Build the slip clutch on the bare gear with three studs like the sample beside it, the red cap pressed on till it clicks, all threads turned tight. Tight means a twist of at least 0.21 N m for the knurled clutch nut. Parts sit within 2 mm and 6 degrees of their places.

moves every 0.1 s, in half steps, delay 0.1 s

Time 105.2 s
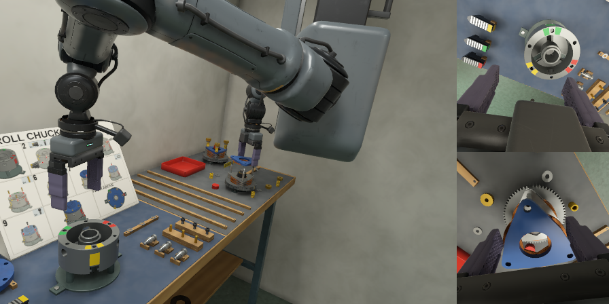C516 R533605569501600500553500415090e598506585 L434582398500600500522500597094e470488339

hold
R497506500
R499516498
R500520500
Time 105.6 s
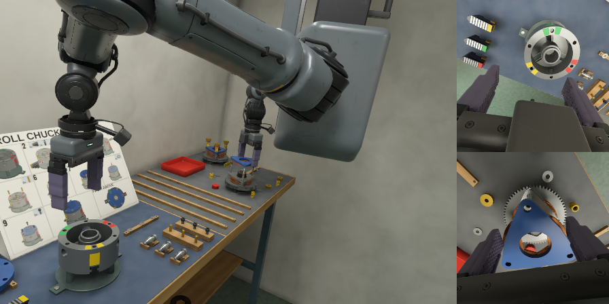C516 R533606569501600500553500415090e597506586 L435582399500600500522500597094e470488339

R500522500
R498532501
R500540500
R500530500
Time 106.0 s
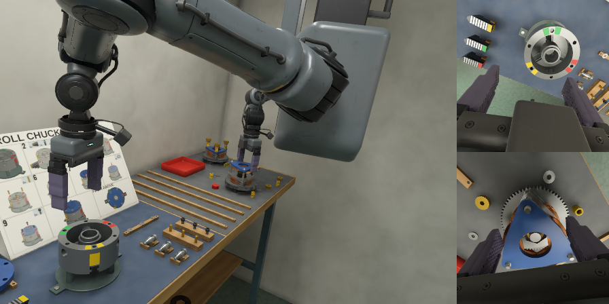C516 R533612569501600500553500415090e594507587 L435582399500600500522500597094e470488339

R500518500
R500516500
R500518500
R498512501
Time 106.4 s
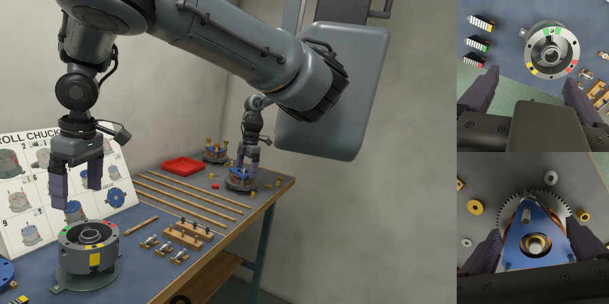C516 R533618568501600500553500415090e592508588 L435582399500600500522500597094e470488339

hold
R500498500
hold
R500500500501500502510
hold
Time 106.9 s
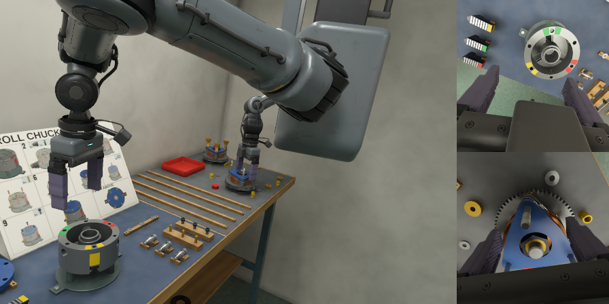C516 R533620569500600500553500415090e591509588 L435582399500600500522500597094e470488339

R500498500
R500484500
R500464500
R500438500
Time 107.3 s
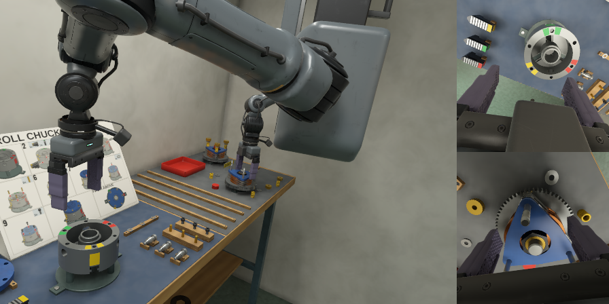C516 R533618568500600500553500415094e592508588 L435582399500600500522500597094e470488339

R500422500
R501432502
R501452502
R500476500
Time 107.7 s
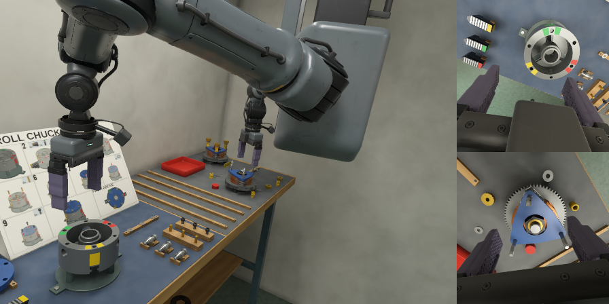C516 R533603569500600501553501415094e598505585 L435582399500600500522500597094e470488339

hold
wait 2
R500500500
B498499495
B492497482
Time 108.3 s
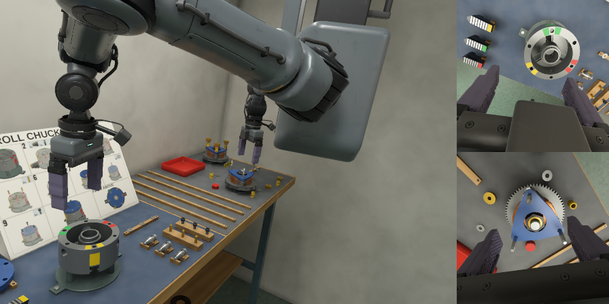C516 R533601569500600501553501415094e599505585 L435582399500600500522500597094e470488339

B484495464
B477494450
B474493442
B474492441
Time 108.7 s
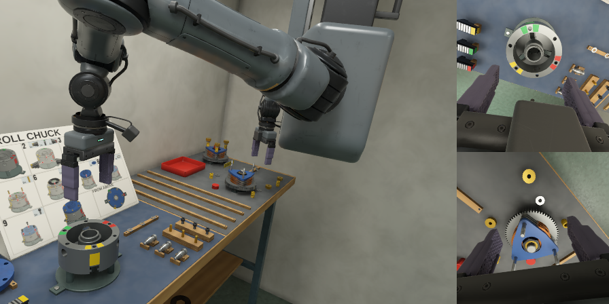C516 R552601571500600501545501410094e619505581 L437582412500600500532500595094e466488349

B477493447
B482495460
B490497478
hold
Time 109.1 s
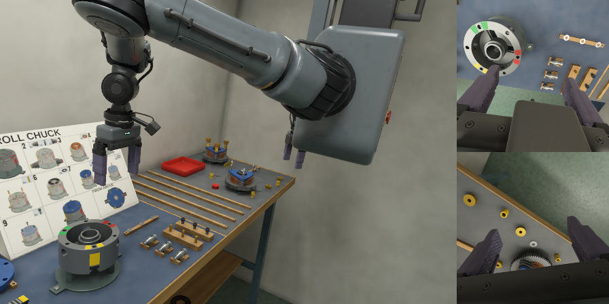C516 R583601571500600501530501405094e650505570 L444582432500600500546500589094e463488365

hold
hold
hold
hold
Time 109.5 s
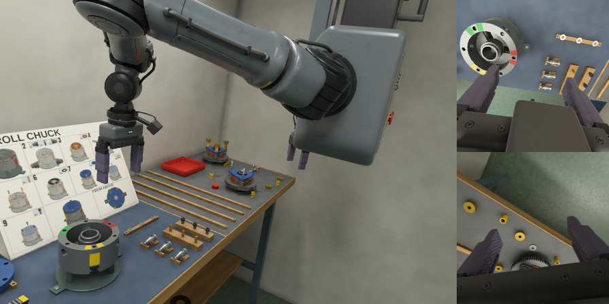C516 R584601571500600501529501404094e652505569 L444582433500600500547500588094e463488366

hold
R479500497
R455500493500502500500
R424502490
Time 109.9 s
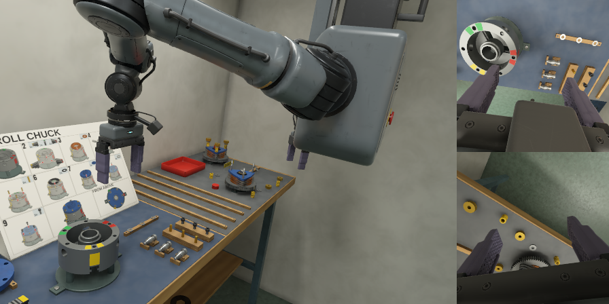C516 R583601570500600501529501404094e651505570 L445582433500600500547500588094e463488366

R398502486500502500500
R382502484500504500500
R378502482500504500500
R378502482500504500500
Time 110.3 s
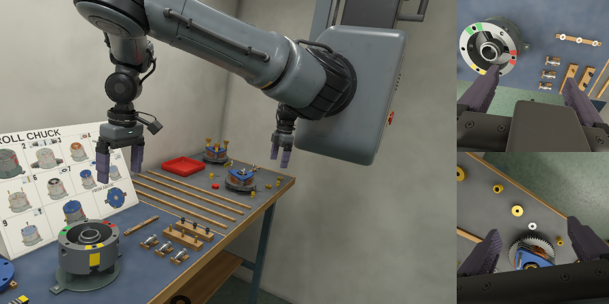C516 R562602568500600501527501404094e630512582 L444582433500600500547500588094e463488366

R378502482e368516526
R378502482498502501500e368486516
R378500485500504500500e365464506
R379500483500504500500e366456495
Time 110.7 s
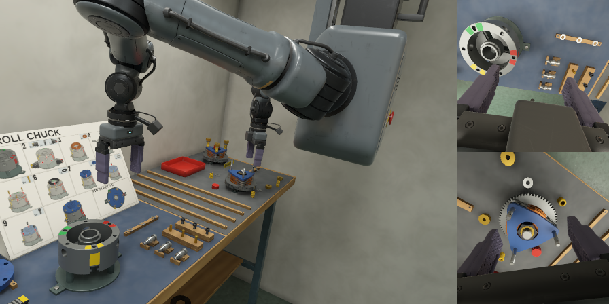C516 R535602563500600500524500403094e601515589 L444582433500600500547500588094e463488366

R382504484e374456480
R395528486500502500500e389484476
R417558488500504500500e409518472
R455588490e446548480
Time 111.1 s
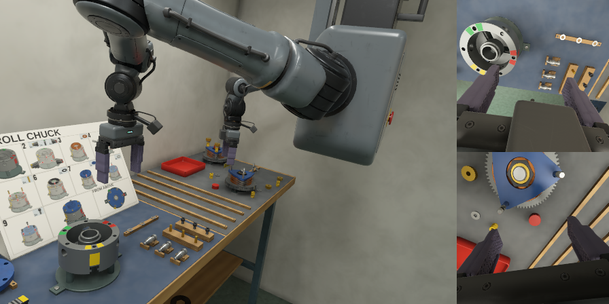C516 R510605560501600500522500402094e572508585 L444582433500600500547500588094e463488366

R487602497500500503460
R503586500500500503460
R504558499501500502460
R501530502
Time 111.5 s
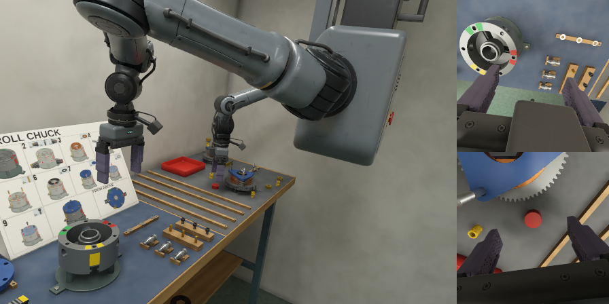C516 R504624559500600500521500402094e564518581 L445582433500600500547500588094e463488366

R503510500500500500460
R501500502500500500467
hold
hold
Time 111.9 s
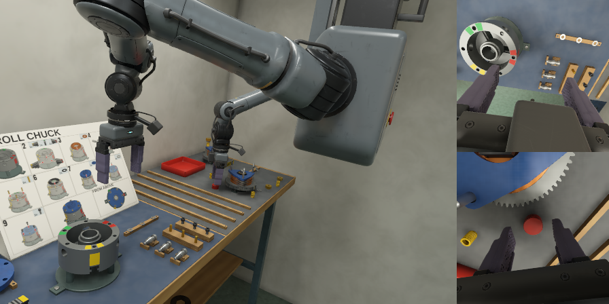C516 R504627559500600500521500402054e563520581 L444582433500600500547500588094e463488366

hold
hold
hold
R500514500
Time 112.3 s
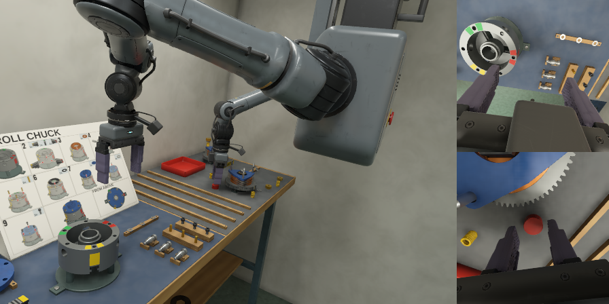C516 R504627559500600500521500402043e563520581 L444582433500600500547500588094e463488366

R499528498
R500532497
R502528499500500500480
R500516500
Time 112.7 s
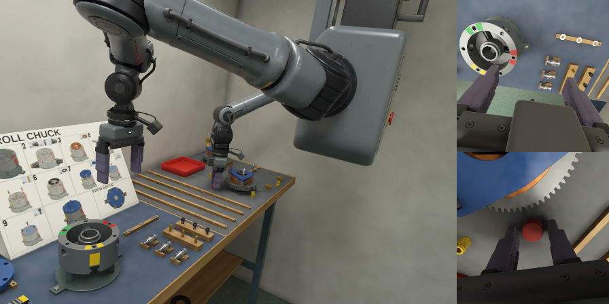C516 R504633559500600500521500402043e562523580 L444582433500600500547500588094e463488366

hold
hold
hold
hold
R500498500
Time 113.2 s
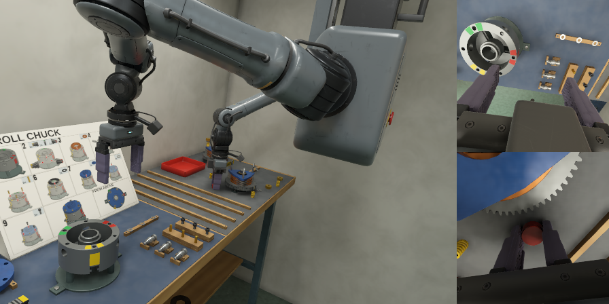C516 R504634559500600500521500402029e562524579 L444582433500600500547500588094e463488366

R500478500500500500490
R501454502
R503420503e520454515
R513396503e528442518
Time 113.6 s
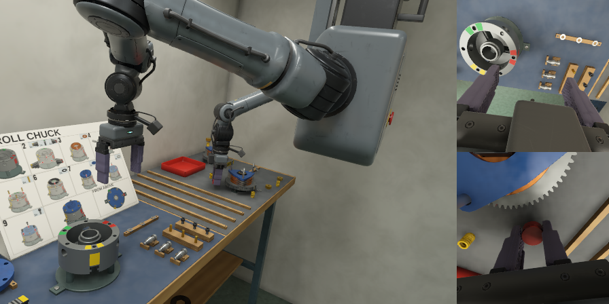C516 R504627559500600500521500402029e563522581 L444582433500600500547500588094e463488366

R544400513499500498500e557444525
R580424522
R604456528
R607484528
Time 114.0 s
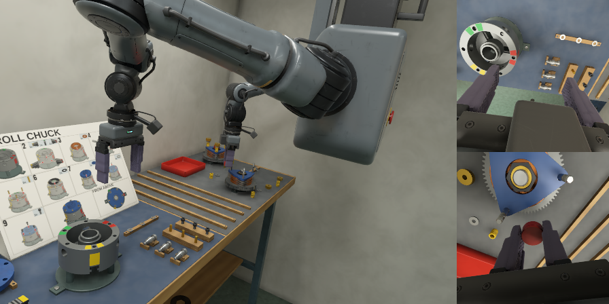C516 R516608563499600500521500402029e576511586 L444582433500600500547500588094e463488366

R575514518
R535532507
R510524502
R503508500
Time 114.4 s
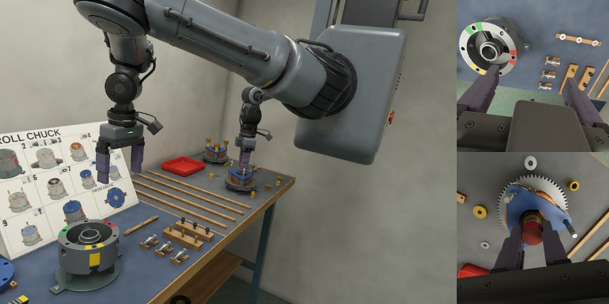C516 R530611566500600500521500402029e592511589 L444582433500600500547500588094e463488366

hold
hold
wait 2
R500506500
R500514500
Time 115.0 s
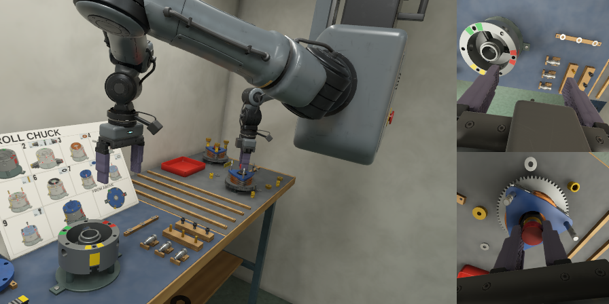C516 R530611566500600500521500402029e593512589 L444582433500600500547500588094e463488366

R500514500
R500512500
R500512500
R500512500
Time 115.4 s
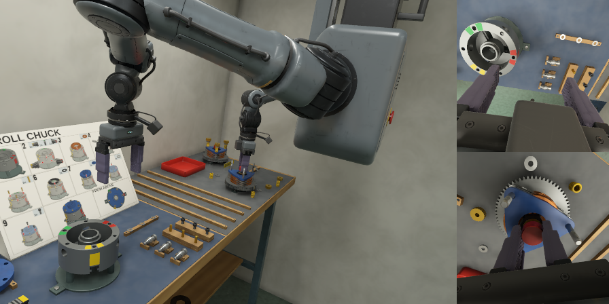C516 R530614566500600500521500402029e592513588 L444582433500600500547500588094e463488366

R500506500
R500502500
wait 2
R500500500500500500510
R500500500500500500507
R500492500
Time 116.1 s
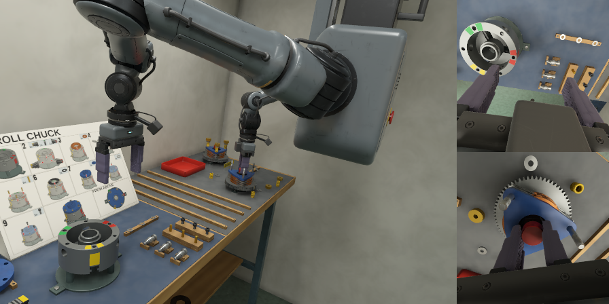C516 R530615566500600500521500402029e591514588 L444582433500600500547500588094e463488366

R500482500
R500480500
R500482500
R500488500
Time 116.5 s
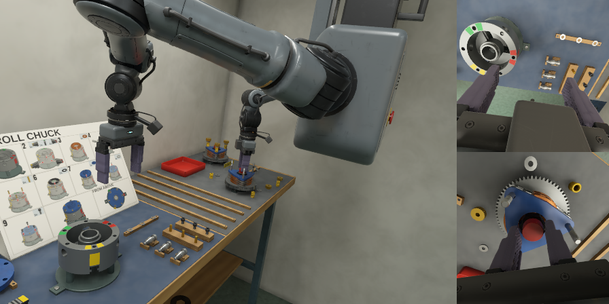C516 R530612566500600500521500402036e592513589 L444582433500600500547500588094e463488366

hold
hold
R500500500500500500478
hold
hold
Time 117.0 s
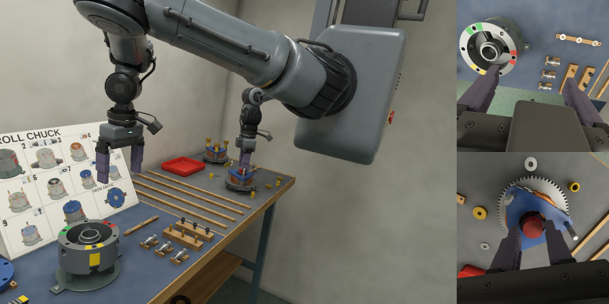C516 R530611566500600500521500402035e593512589 L444582433500600500547500588094e463488366

hold
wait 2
R500502500
R500508500
R500514500
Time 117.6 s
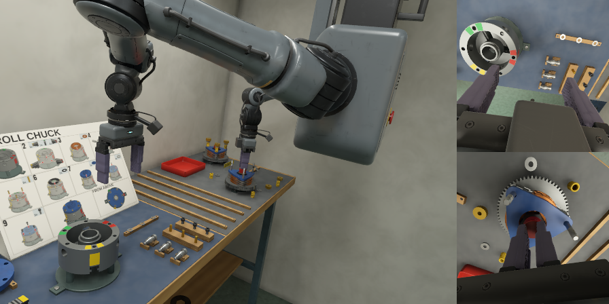C516 R530611566500600500521500402014e593512589 L444582433500600500547500588094e463488366

R500516500
R500518500
R499526498
R500532500
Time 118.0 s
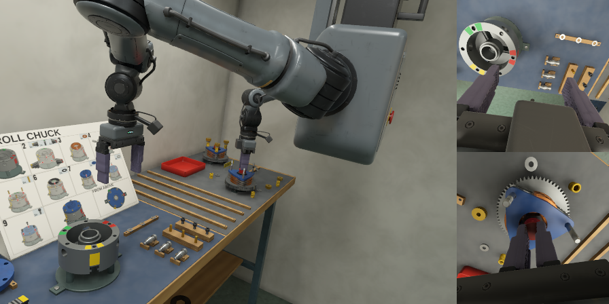C516 R530612566500600500521500402014e592513588 L444582433500600500547500588094e463488366

hold
hold
R500516500
R500500500500500500500e500496500
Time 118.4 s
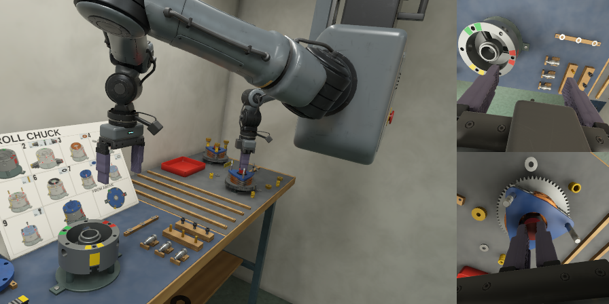C516 R530612566500600500521500402014e592513588 L445583433500600500547500588094e463488367

R498482501e501484502
R491464505
R467454520
R437456537
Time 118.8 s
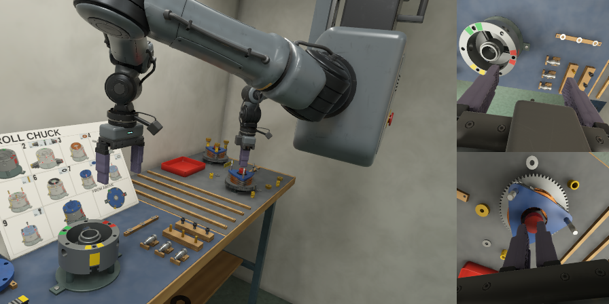C516 R528607567500600500521500402014e592511589 L445582433500600500547500588094e463489366

R414478550
R405502555
R407530554e411508481
R413550549e413518474 Le500498500
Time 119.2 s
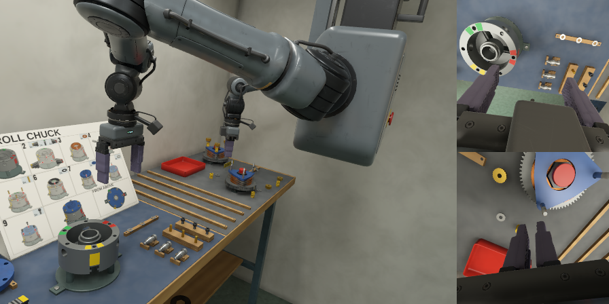C516 R510604578500600499521499402014e579509587 L444582433500600500547500588094e463488366

R439576536e429536474
R464590522501500502514e452546477
R486578512e472540485
R497554503
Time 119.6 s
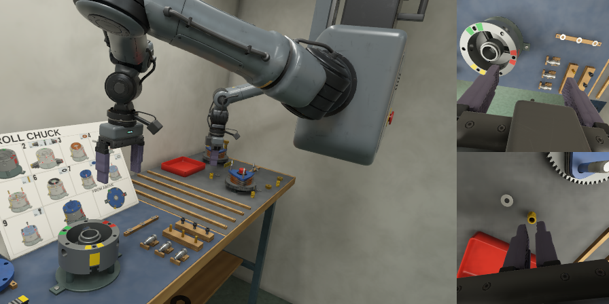C516 R498620585500600499521499402014e563516581 L444582433500600500547500588094e463488367

R500528500
hold
hold
hold
hold
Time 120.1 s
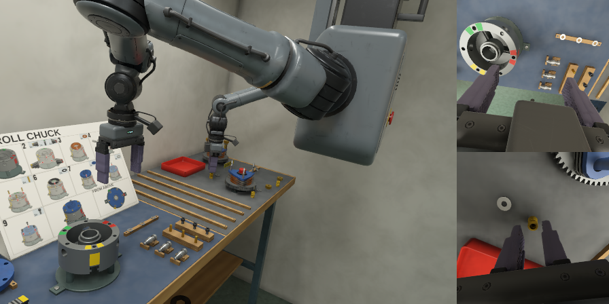C516 R497625585500600500521500402028e561519580 L444582433500600500547500588094e463488366

hold
R500514500
R502530499
R502536499
R501530502500500500481
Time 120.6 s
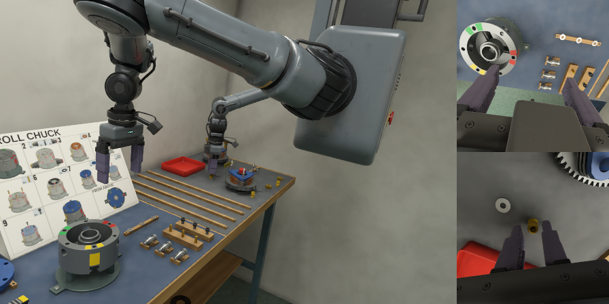C516 R498629585500600500521500402028e561521579 L444582433500600500547500588094e463488366

R500518500
hold
hold
hold
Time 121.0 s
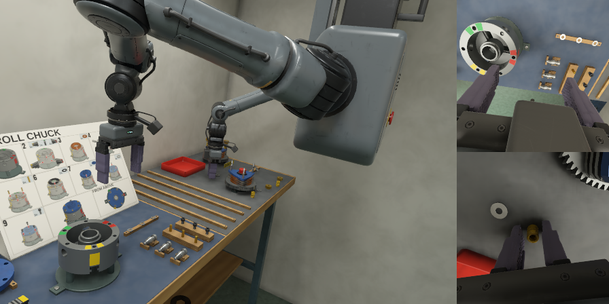C516 R498633585500600500521500402024e560524578 L444582433500600500547500588094e463488366

hold
R500496500
R500480500
R502458499
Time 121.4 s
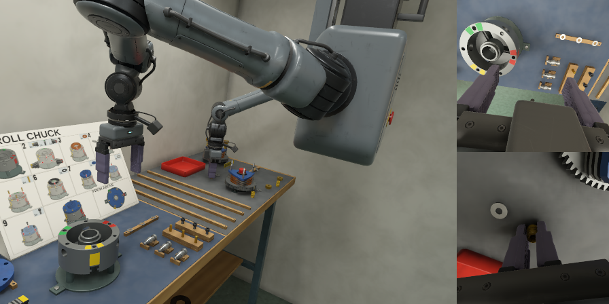C516 R498633585500600500521500402015e560524579 L444582433500600500547500588094e463488366

R509430495
R521408488e538446523
R544406474e559446527
R566414461e574456527 Le500500500
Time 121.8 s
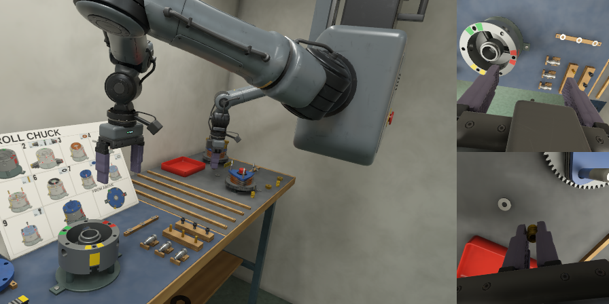C516 R500618584499600500521500402015e566515582 L444582433500600500547500588094e463488366

R574422454e578462521
R568434456e563456513
R548474470e535476505
R526510484e515496503
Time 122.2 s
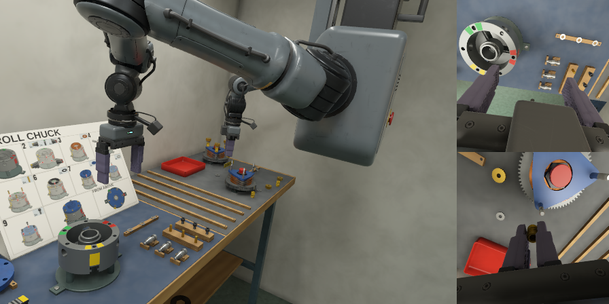C516 R514601575499600500521500402015e582506587 L445582433500600500547500588094e463488366

R511518491e503504500
Re500504500
hold
hold
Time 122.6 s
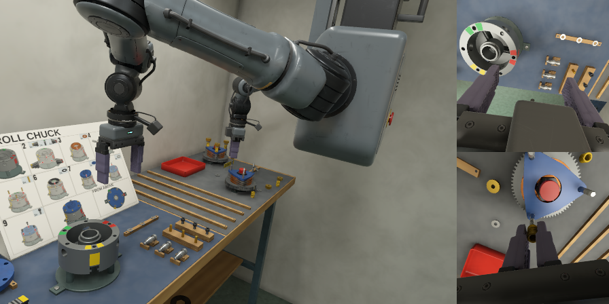C516 R518602572500600500521500402015e584506587 L444582433500600500547500588094e463488366

R500502500
hold
R500502500
hold
